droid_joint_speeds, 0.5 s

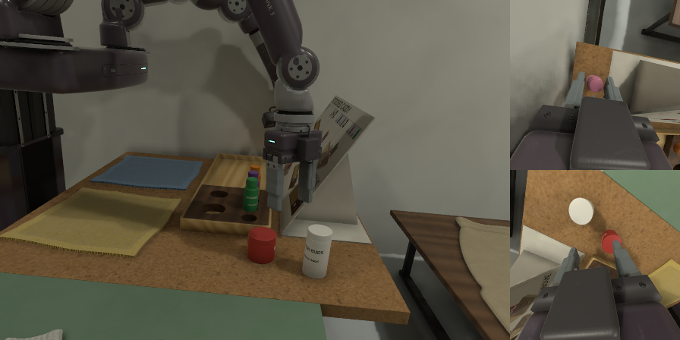R joints 4 54 16 81 -8 25 53, 525 -234 900, 6 -6 -100, -77 -64 0, 64. L joints 16 61 30 56 64 12 -78, 626 312 869, 49 -5 -87, -2 -100 5, 39. Torso joints 809. Base. Camera 471 -805 1134, -2 95 -31, 100 5 8

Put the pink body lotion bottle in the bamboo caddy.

[0.18, 0.46, -0.30, -0.64, 0.24, 0.58, -0.52, 0.32, 0.00, 0.03, -0.03, -0.01, -0.02, 0.00, 0.02, 0.80, 0.000, 0.000, 0.000, 0.000]
